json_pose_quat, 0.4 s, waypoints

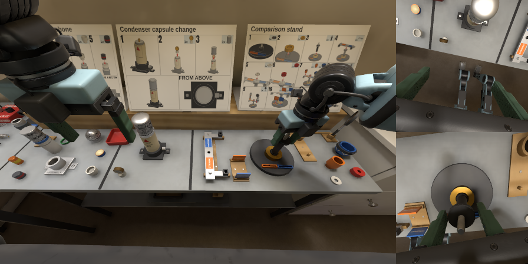R 495 -282 108, 1 1 -100, 14 -99 0, 53. L 383 200 261, 0 0 -100, 0 -100 0, 110. Base. Head 1 49. Camera 218 1 464, 66 1 -75, 2 -100 0
{"right": {"position": [0.495, -0.282, 0.108], "rotation": [0.002, -0.998, -0.068, -0.006], "gripper": 0.053}, "left": {"position": [0.383, 0.200, 0.261], "rotation": [0.002, 1.000, 0.000, -0.001], "gripper": 0.110}, "base": [0.000, 0.000, 0.000], "head": [0.018, 0.851]}

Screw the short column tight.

{"right": {"position": [0.495, -0.282, 0.107], "rotation": [0.003, -0.946, -0.323, -0.005], "gripper": 0.041}, "left": {"position": [0.383, 0.199, 0.261]}, "head": [0.021, 0.850]}
